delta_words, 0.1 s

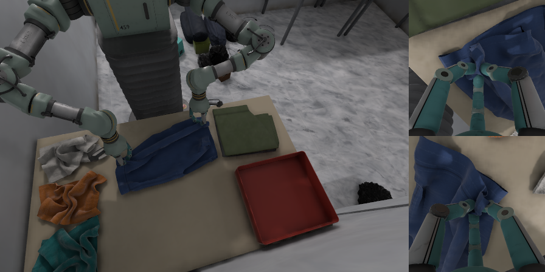R -309 843 290, 6 97 -23, -35 24 91, 4, tips 0 -11 145, 5 4 147, -13 2 146. L 22 838 491, 7 97 -24, 38 -25 -89, 6, tips 0 14 144, 9 -3 146, -9 -2 144. Base. Camera 897, 4 90 44, 100 -5 0

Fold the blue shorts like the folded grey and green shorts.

R left 1 up 4 tipaway 3 ccw 1 tipleft 1 open 24t500523485i468480470m534487475 L right 1 up 3 away 1 tipaway 4 ccw 1 tipleft 1 open 14t500479487i469516474m529513477 B500500500
